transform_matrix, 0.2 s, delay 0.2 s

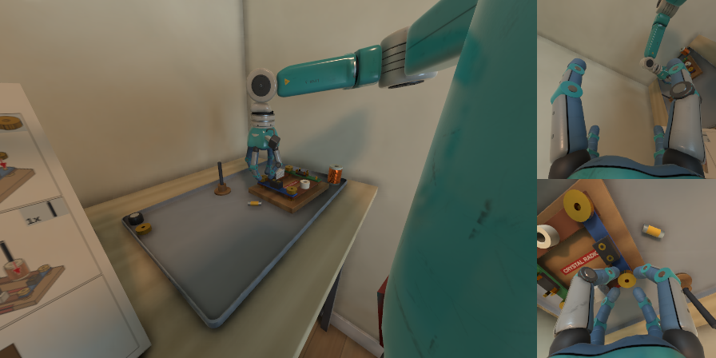R 432 -422 64, 1 0 -100, 98 19 1, 31, tips 0 -22 123, 22 0 123, 0 22 123, -22 0 123. L 339 -20 424, 28 -96 -7, -92 -25 -29, 126, tips 0 73 123, 73 0 123, 0 -73 123, -73 0 123. Base. Head -51 24. Camera 134 -72 251, 57 -71 -41, -78 -62 0
right matrix: -0.195 0.981 0.010 0.432 0.981 0.195 -0.002 -0.422 -0.004 0.009 -1.000 0.064; gripper: 0.031; thumb: 0.000 -0.022 0.123; index: 0.022 0.000 0.123; middle: 0.000 0.022 0.123; ring: -0.022 0.000 0.123
left matrix: -0.264 -0.924 0.278 0.339 -0.147 -0.246 -0.958 -0.020 0.953 -0.294 -0.071 0.424; gripper: 0.126; thumb: 0.000 0.073 0.123; index: 0.073 0.000 0.123; middle: 0.000 -0.073 0.123; ring: -0.073 0.000 0.123
base: 0.000 0.000 0.000
head: -0.898 0.418

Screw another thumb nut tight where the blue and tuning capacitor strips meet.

right matrix: -0.337 0.941 0.015 0.432 0.941 0.337 -0.004 -0.422 -0.009 0.013 -1.000 0.056; ring: -0.023 0.000 0.123
head: -0.896 0.416
